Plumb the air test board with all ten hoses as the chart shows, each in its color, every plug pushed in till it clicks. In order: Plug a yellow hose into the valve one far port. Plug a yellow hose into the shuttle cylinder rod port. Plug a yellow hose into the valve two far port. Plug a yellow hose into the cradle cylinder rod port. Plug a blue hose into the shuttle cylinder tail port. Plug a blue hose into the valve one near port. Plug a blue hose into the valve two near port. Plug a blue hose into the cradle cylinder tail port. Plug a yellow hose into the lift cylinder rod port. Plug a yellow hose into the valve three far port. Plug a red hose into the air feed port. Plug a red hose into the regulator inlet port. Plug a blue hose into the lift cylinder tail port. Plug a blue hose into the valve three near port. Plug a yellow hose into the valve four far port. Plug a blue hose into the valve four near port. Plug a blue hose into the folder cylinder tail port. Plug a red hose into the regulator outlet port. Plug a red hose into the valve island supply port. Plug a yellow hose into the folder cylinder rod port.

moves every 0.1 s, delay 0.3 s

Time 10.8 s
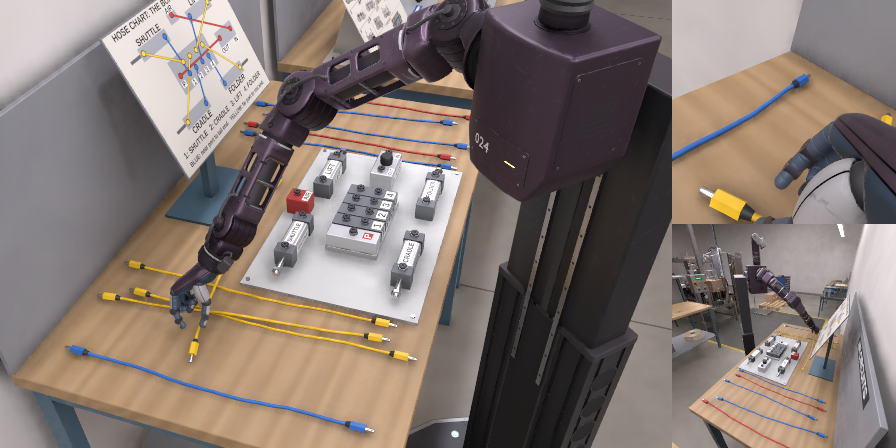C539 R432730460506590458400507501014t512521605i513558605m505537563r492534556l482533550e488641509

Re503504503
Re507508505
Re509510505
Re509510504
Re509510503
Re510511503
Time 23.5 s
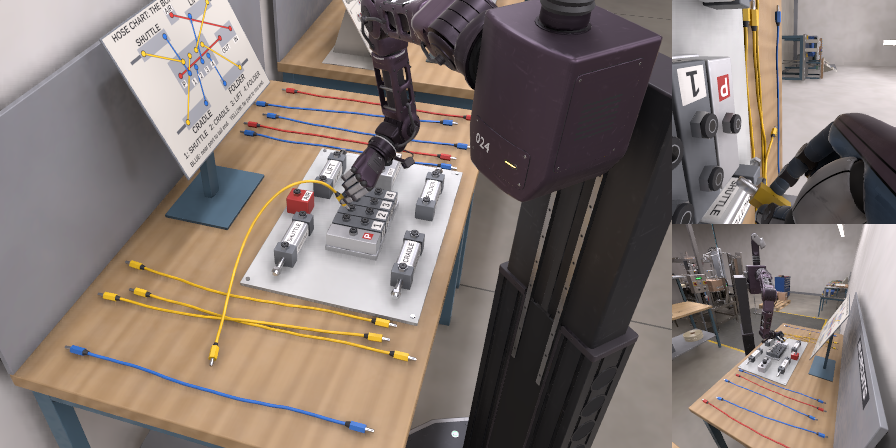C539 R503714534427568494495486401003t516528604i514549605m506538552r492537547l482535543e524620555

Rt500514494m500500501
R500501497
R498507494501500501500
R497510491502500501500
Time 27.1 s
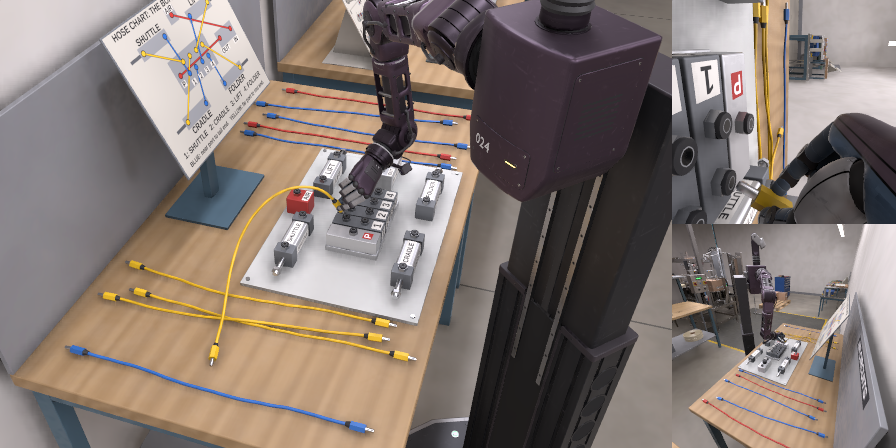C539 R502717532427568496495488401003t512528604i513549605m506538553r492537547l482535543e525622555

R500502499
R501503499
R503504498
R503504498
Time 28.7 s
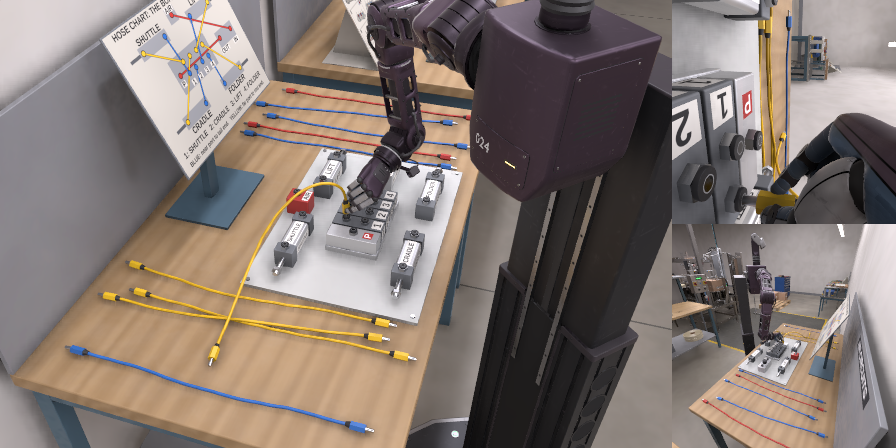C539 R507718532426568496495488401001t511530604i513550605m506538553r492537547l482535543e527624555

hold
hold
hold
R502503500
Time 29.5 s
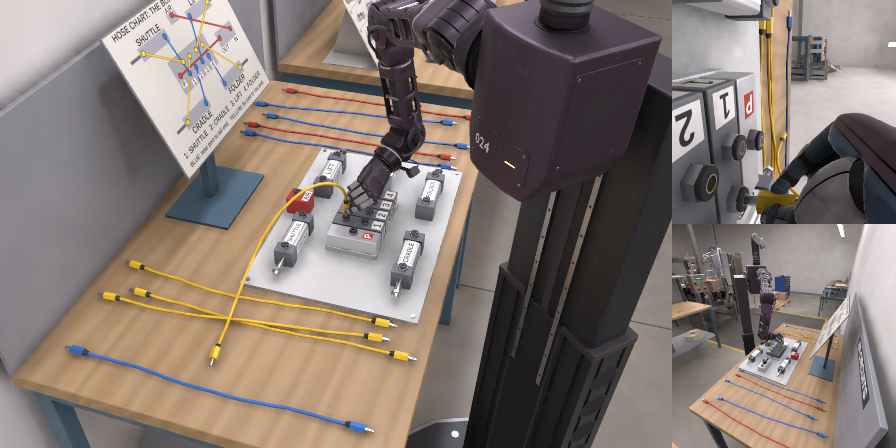C539 R507719533426567495495488401001t511530604i513550605m506538553r492537547l482535543e528625555

R500513500
hold
R500507500t512527486
hold
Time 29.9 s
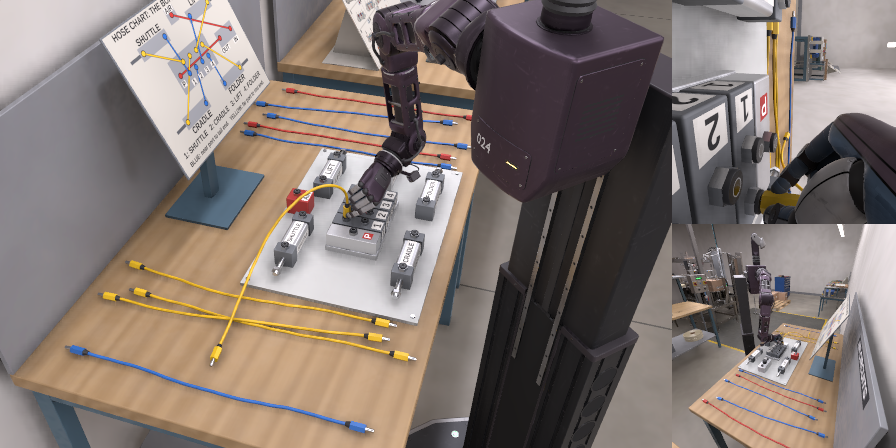C539 R507723533426567495495488401000t508532603i513551605m506538553r492537547l482535543e530629554

Rt505522488i506471484
hold
hold
R499501499t505521489i506472485
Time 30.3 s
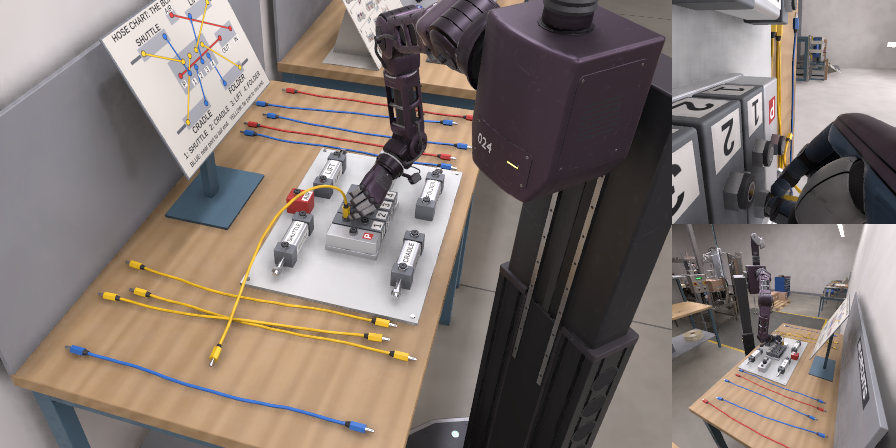C539 R508723533426567495495488401000t511536602i513550605m506538553r492537547l482535543e531629554

R501498498t504513494i504480491m500500502r500499502l500500501
R502494497502500501500t502497500i501496498m500499506r500499503l501499505
R503490496503500503500t501487502i499506500r500498507l501497505
R504488496504500503500t500485503i499508501m499499507r500499504l501498506
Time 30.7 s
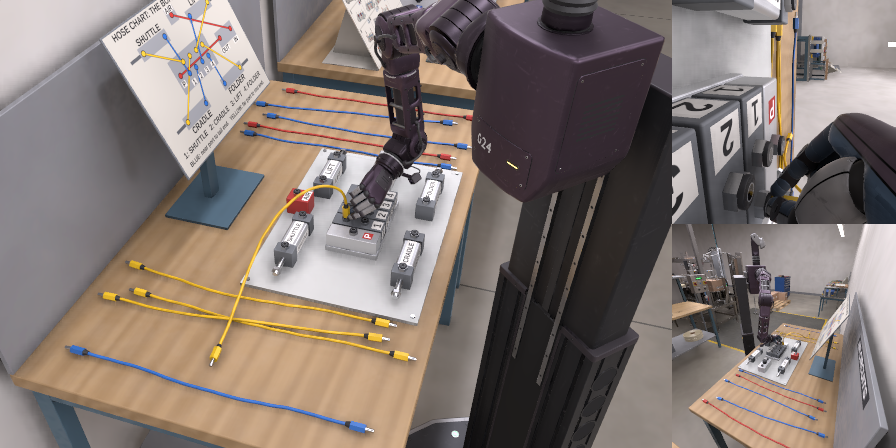C539 R508723533426568495495488401000t511536602i513550605m506538553r492536547l482535543e530629554

R504489497504500503500i499510501
R502493497t500495501i500504501r500500502
R500497498501500501500i500501500
Rm500500501
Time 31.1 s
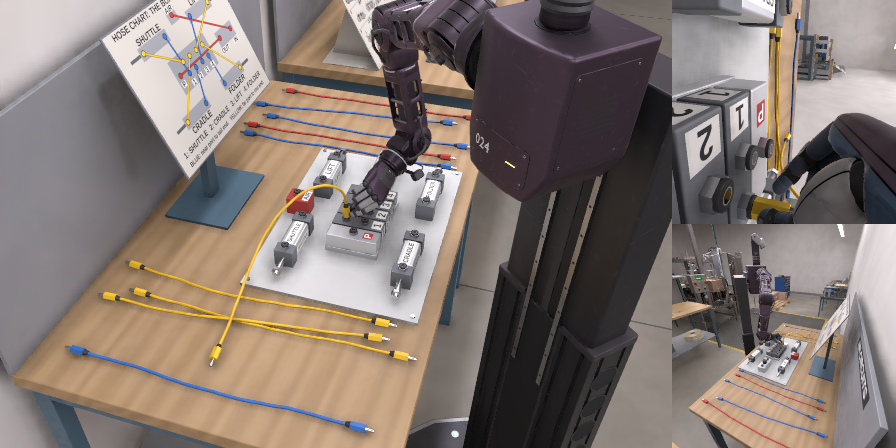C539 R509719532424565499495492400011t512522605i513556605m505537561r492535552l482532549e529625555

Rr500500501
Rr500500501
hold
R500499498r500499501
hold
R501499499
R500499499
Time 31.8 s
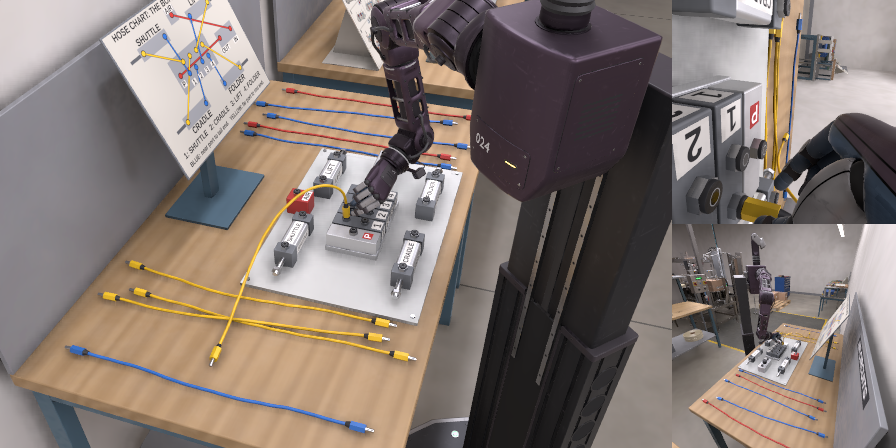C539 R510718532423564499495493400013t513521605i513557605m505537562r492534555l482532550e529625555

hold
R498498498
R494496499
R491495499
R490496500
R492497500
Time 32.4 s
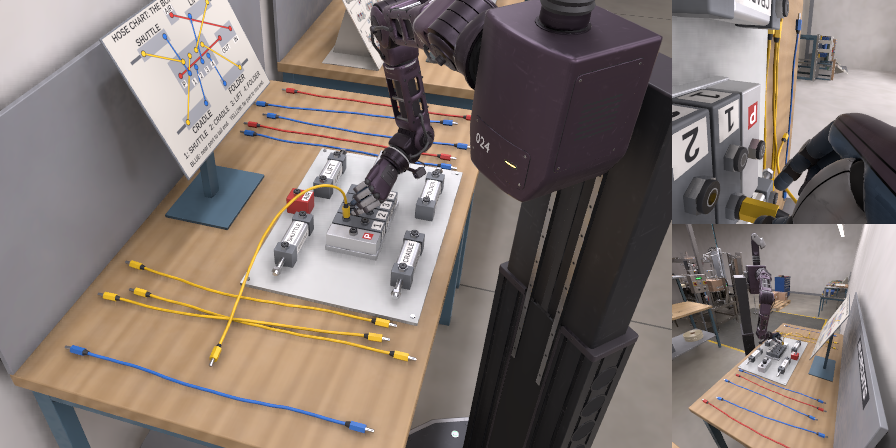C539 R509718532423564499495493400013t513521605i513557605m505537562r492534555l482532550e528624555

hold
hold
hold
Rt500505500i500495500
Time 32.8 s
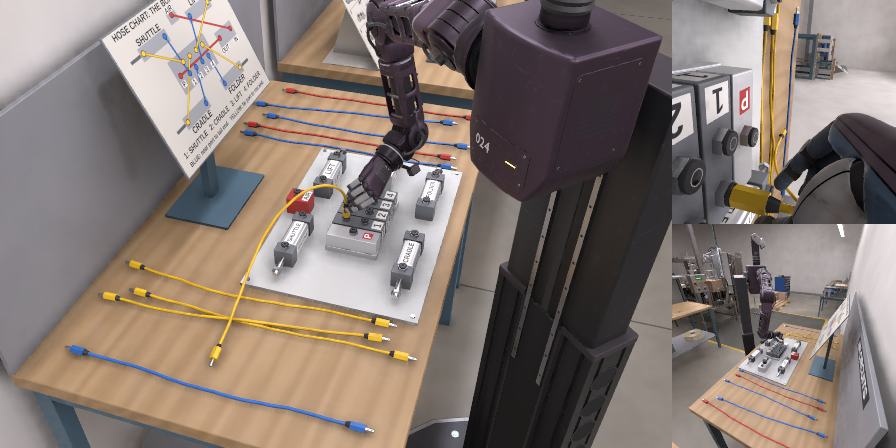C539 R506716532423564499495493400013t513521605i513557605m505537562r492534555l482532550e527622555

hold
Rt500505500i500495500
Rt500505500i501494500
Rt500505500i501495500
Rt500505500i501494500
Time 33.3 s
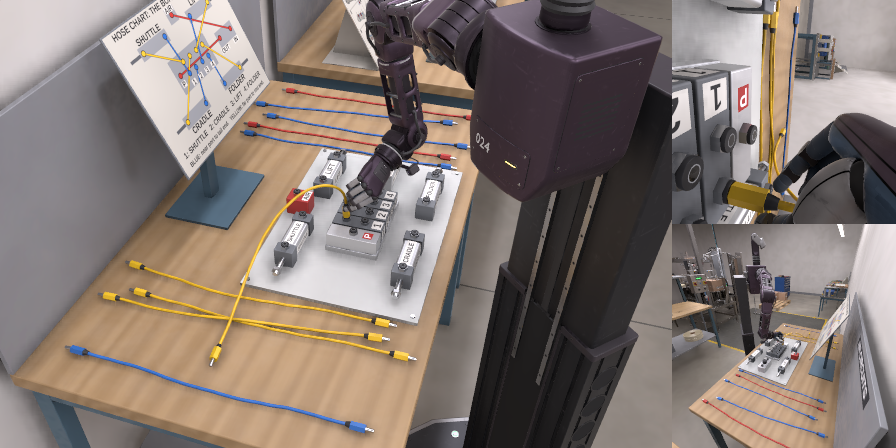C539 R506716532423564499495493400007t513525605i513553606m505537562r492534555l482532550e527622556

Rt500500499i500494500
Rt501506498i501494498
Rt501510497i501489496m500500498r500501498l500501499
Rt501512497i502490496m500500497r500500497l500500498
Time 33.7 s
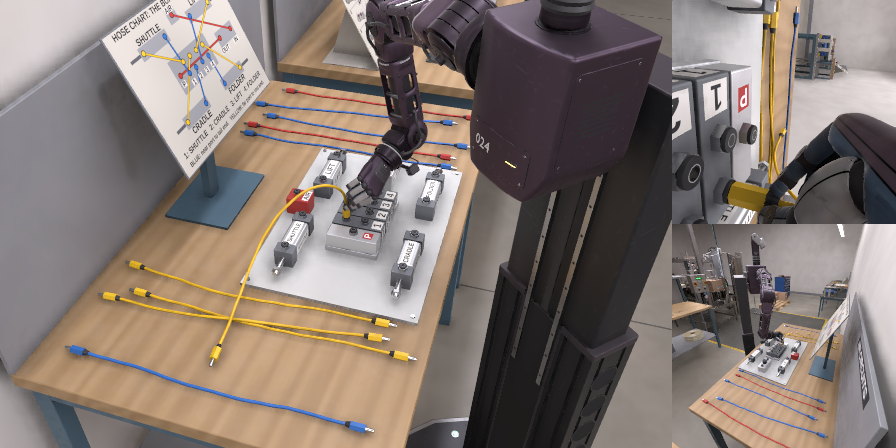C539 R506716532423564499495493400000t512529605i514548606m505537563r492534555l482532550e527622556

R500501499t501511497i502489496
R500503500t501511496i502488495m500500497r500500498l500500498
R500506500t501512496i502487495m500500497r500500498l501500498
R500507499t502513495i503485494r500500498
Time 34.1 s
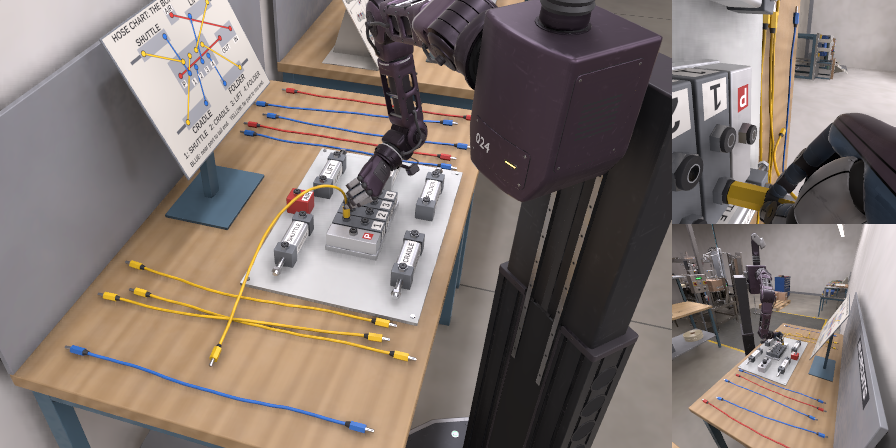C539 R506716532423564499495493400000t513532604i514546606m505537560r492534553l482533548e527622556

R500508499t503513495i503484493m500500498r500501498l500501498
R500509500t503514494i503483492m500500498
R501511501t503515494i502483492
R500510501t504516493i503482491
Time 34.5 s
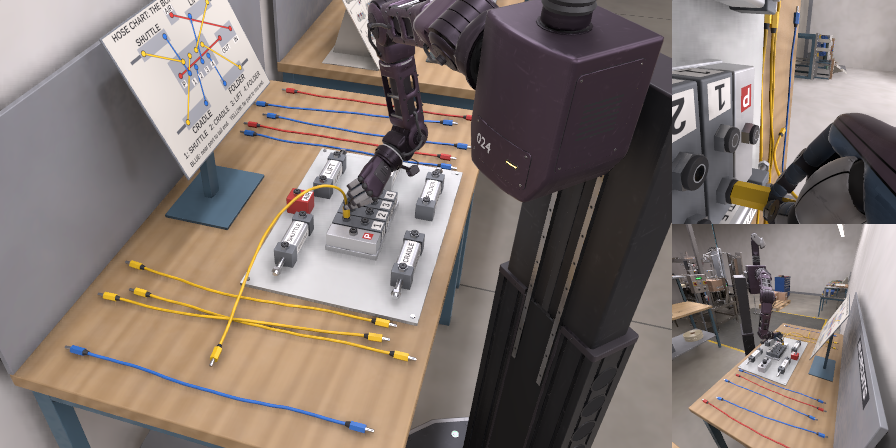C539 R506717532422563499495493400000t511534603i515545606m505537557r492534551l483533546e527623555

Rt505517493i504481491
Rt505518492i504479490r500500499
Rt505519492i505478489
R500510500t505520491i505477488r500501499
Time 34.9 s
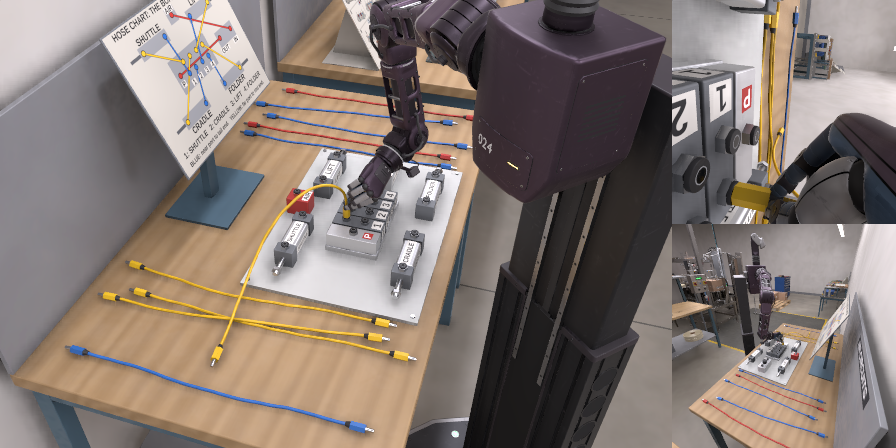C539 R506717532422563499495492400000t510535603i514545605m505537556r492535550l482534545e528624555

Rt505520490m500500499l500501499
Rt505521490i505475487
Rt506522489i506474486r500500499
Rt506523488i506473485m500501499
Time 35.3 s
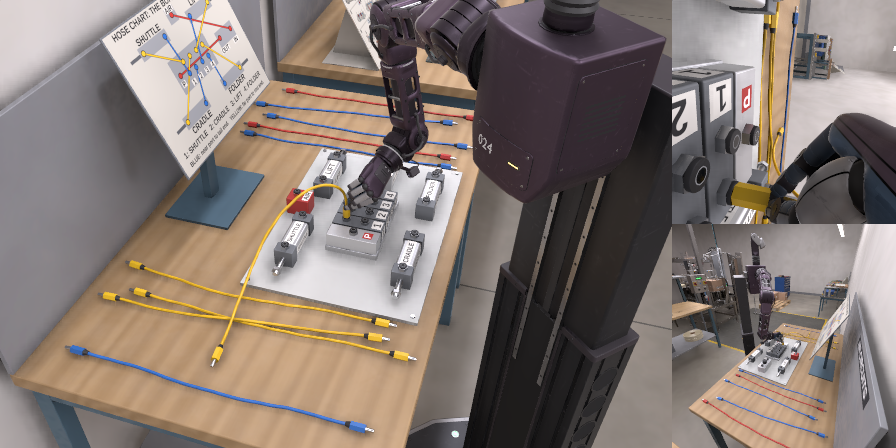C539 R506717532422563498495492400000t510535603i514545605m505537556r492535549l482534545e528624555

Rt506524487i506472484l500500499
Rt506525487i506471483
R500507500t506523488i506474485
R500502499t505511495i503486493m500500502r500500502l500500501
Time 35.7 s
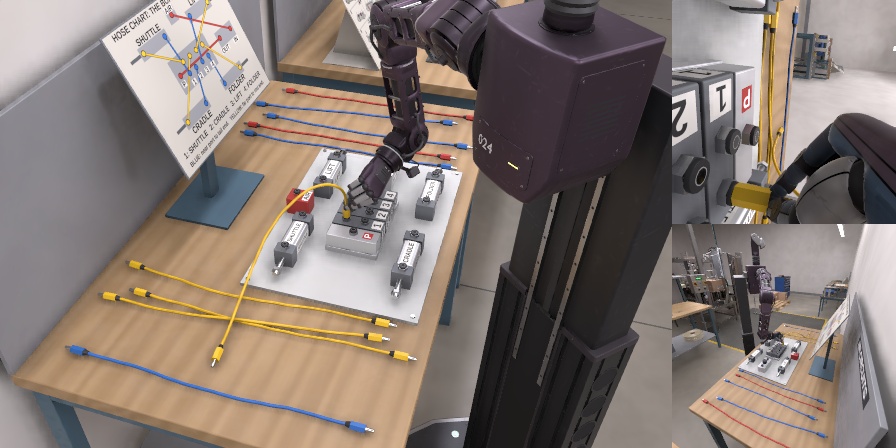C539 R506717532422563498495492400000t510535603i514545605m505537555r492535548l482535544e528624555

R501499498t503494501i500504499m500499505r500499503l501498504
R501499498t503487502i499511500m500499507r500499507l501498506
R501499498t502486502i499513501
Rt502486501i499513501m500499503
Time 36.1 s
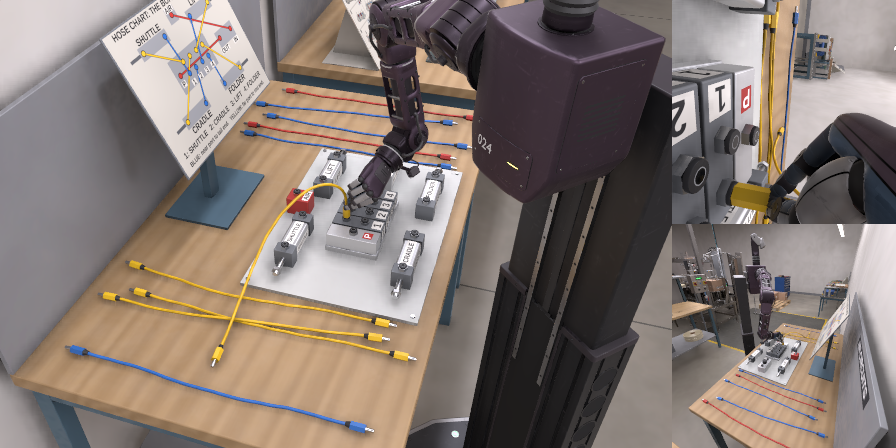C539 R506717532423564499495492400000t511535603i514545605m505538555r492535549l482535544e527623555

R502497498t500494500i499506500m500500502l500500501
R505494499t500499500i499500500
R508490499t500502500i500498500
R511486499t500502500
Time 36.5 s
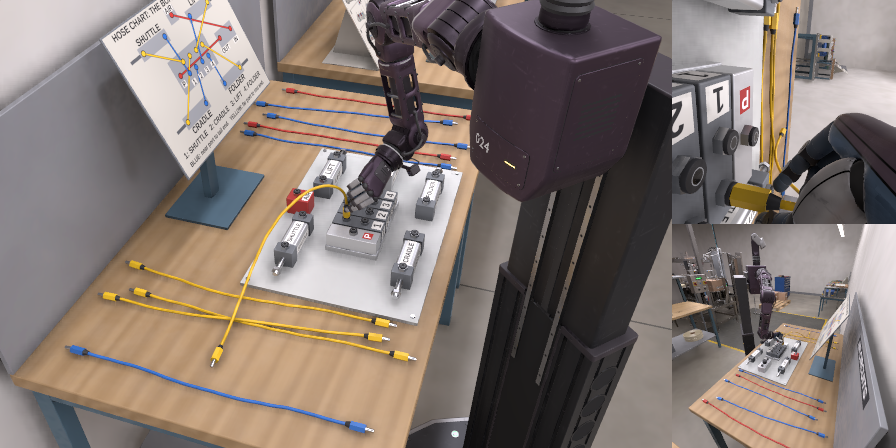C539 R506716532423564499495493400014t513521605i513558605m505537562r492534555l482533549e527622556

R514482498
R517480497i500499500
R520476496500500498500
R522470496499500494500
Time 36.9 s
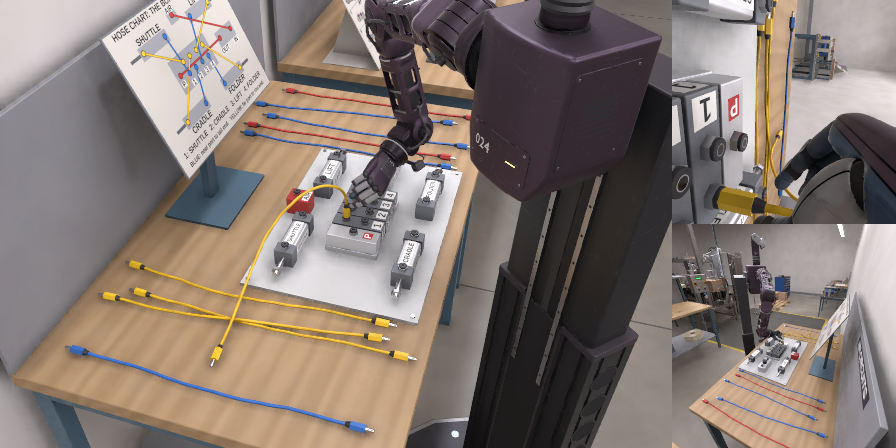C539 R510712532424564499495493400013t513522604i513557605m505537562r492534555l482533550e525618556

R516465497498500489500
R504461498498499486500
R492463498498499487500
R484468499498500489500e472463484
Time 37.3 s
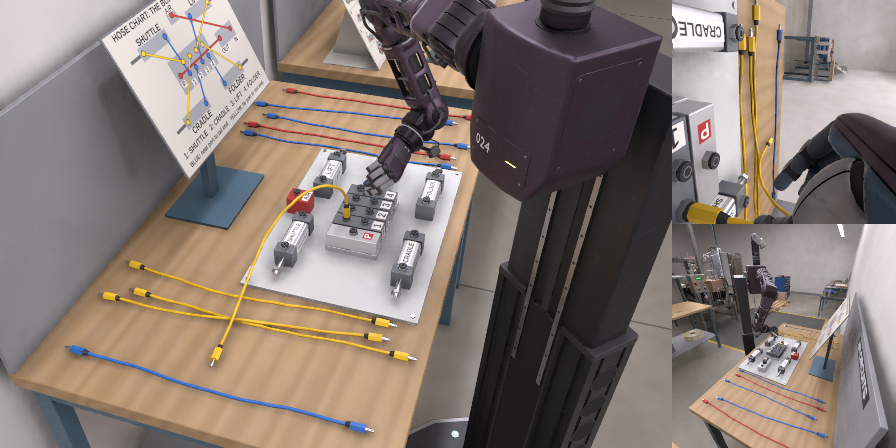C539 R519701531427569499494493400012t513522604i513556605m505537563r492534555l482533550e519609556

R484477500499500492500e482470488
R491488500500500496500
hold
hold
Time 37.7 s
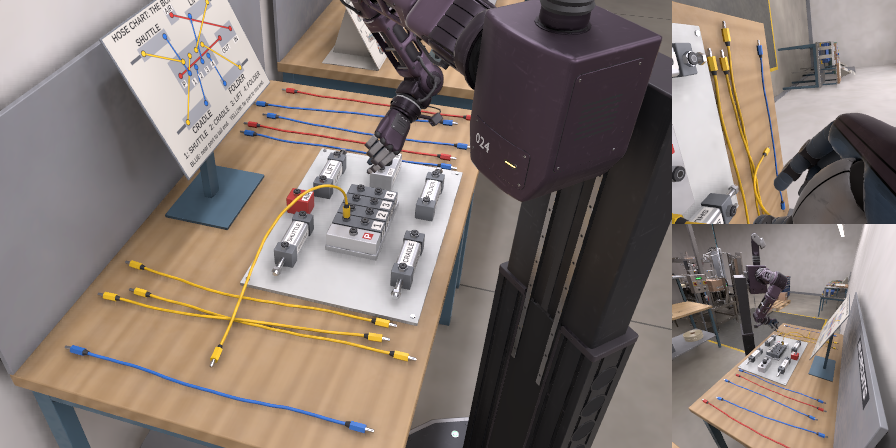C539 R516688531440580497493491401012t513522604i513556605m505537563r492534555l482533550e508595550

hold
B500500501
B500506509
B499517525
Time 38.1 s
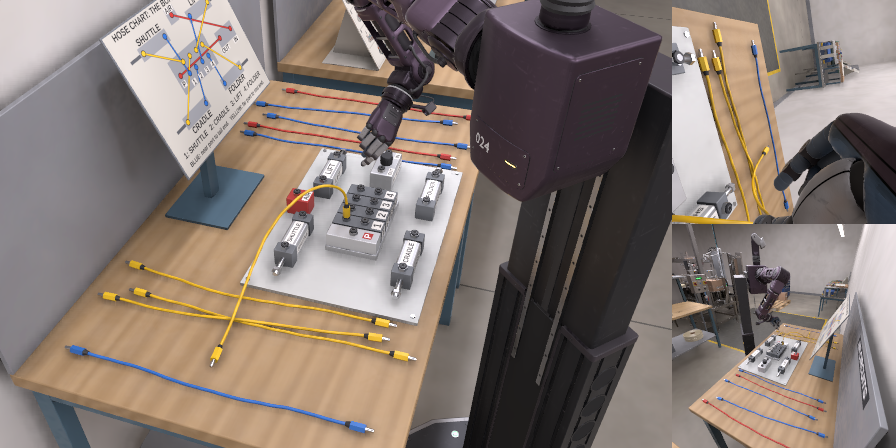C539 R515686532442581497493492401012t513522604i513556605m505537563r492534555l482533550e507593550

R500499496500500500500 B498529543
B498538556
B498542561
B498541560
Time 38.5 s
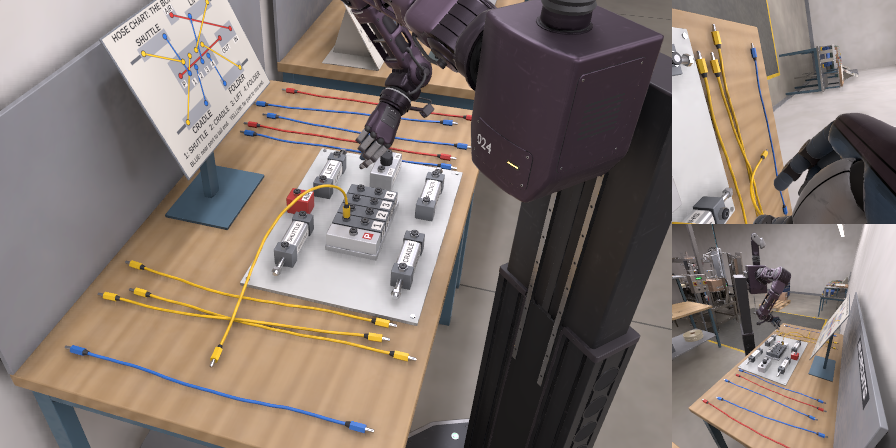C539 R513686525442581494498491400012t513522604i513556605m505537563r492534555l482533550e504593539

B498536552
B498525536
B499512519
R500501503
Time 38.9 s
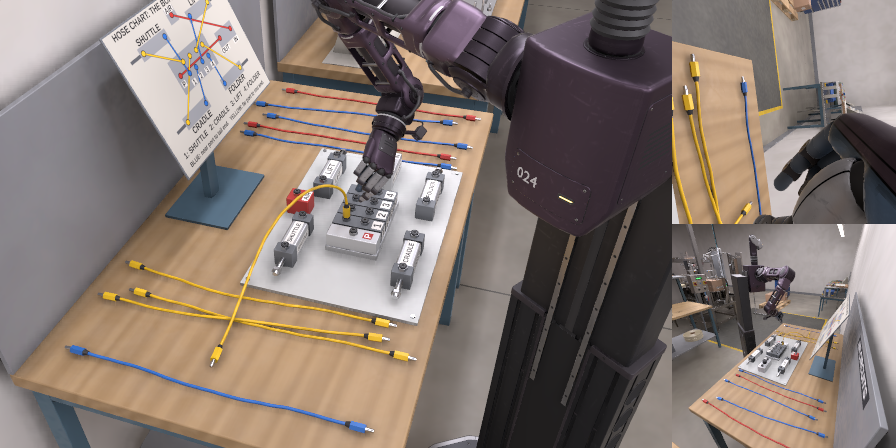C539 R512686495444581484516492402012t513522604i513556605m505537563r492534555l482533550e500593510

hold
hold
hold
hold
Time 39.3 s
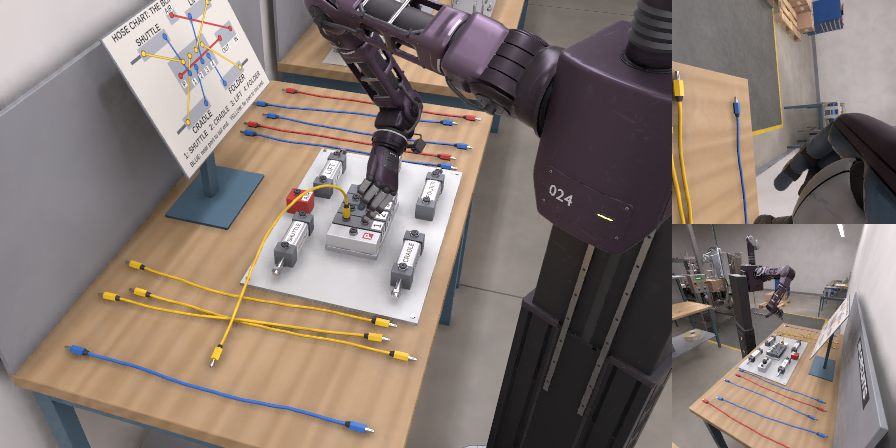C539 R512686489445581481520491402012t513522604i513556605m505537563r492534555l482533550e500594504

hold
hold
hold
hold
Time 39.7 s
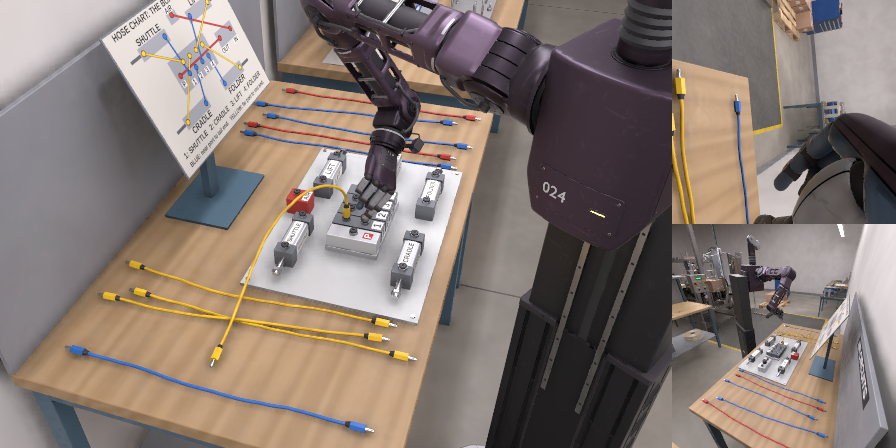C539 R512686489445581481520491402012t513522604i513556605m505537563r492534555l482533550e500593504

R497502497500501502500
R490507494501503505500
R480514492501506508500
R470520490501509512500
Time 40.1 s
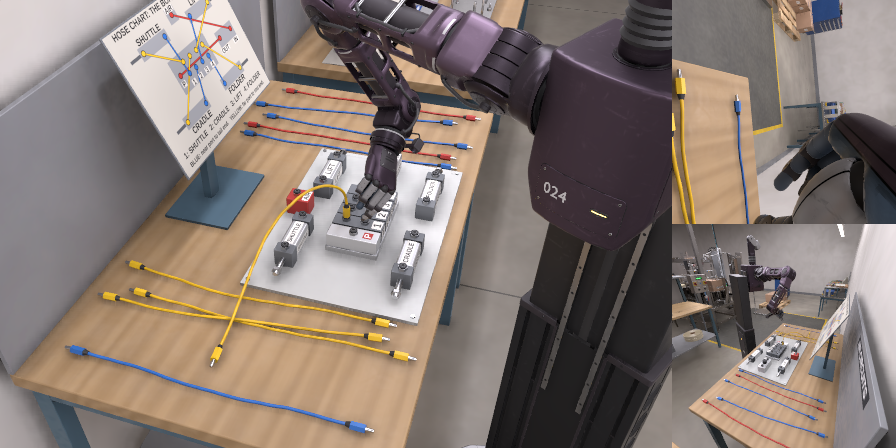C539 R512686489445581481520491402012t513522604i513556605m505537563r492534555l482533550e500594504

R460524487501512515500
R451525485502516517500
R444524484502521517500
R439523484502527516500
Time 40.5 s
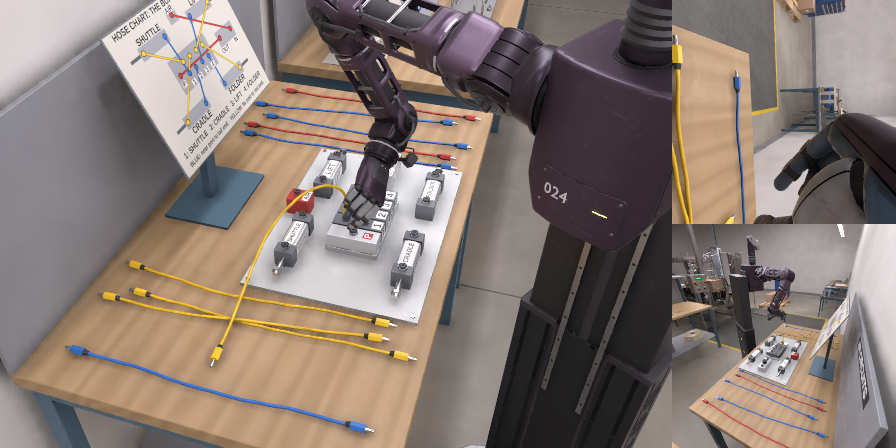C539 R502692486433573488512494401012t513522604i513556605m505537563r492534555l482533550e503600508

R437520487501532513500e516539507
R437518491499536509500e519541506
R443517497497540504500e520544502
R450517498492541498500e520546497
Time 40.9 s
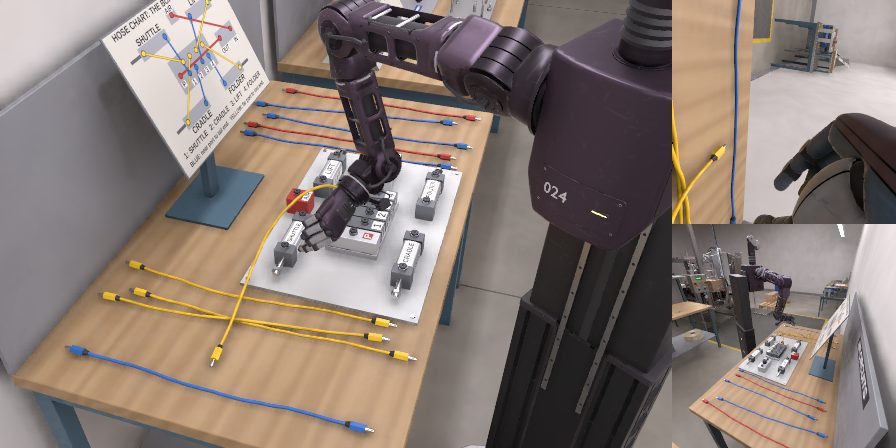C539 R478702481418556513482496402012t513522604i513556605m505537563r492534555l482533550e508613511

R459518498487541491500e520546492
R469520496480540486500e520546488
R479522491474536483500e519544484
R487523485469533482500e518543480
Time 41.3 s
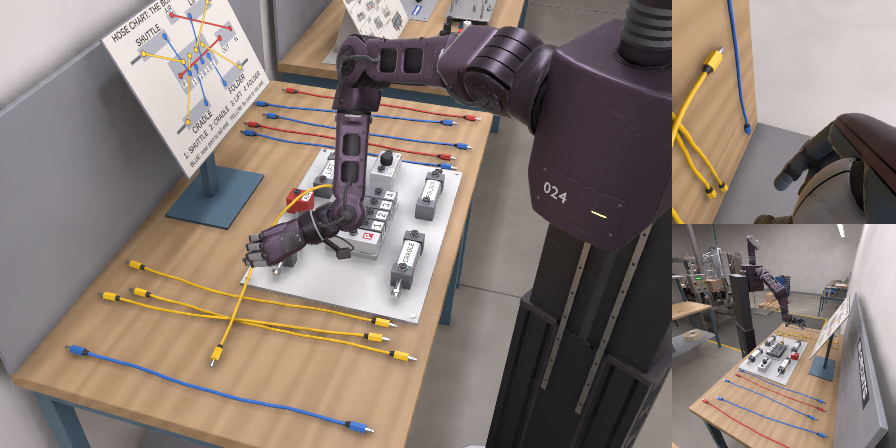C539 R456709482435557550434489426012t513522604i513556605m505537563r492534555l482533550e516632510

R492520478465528483500e517539477
R495517473463524485500e517536475
R496513470462521488500e515532474
R496509470462518491500e514528474
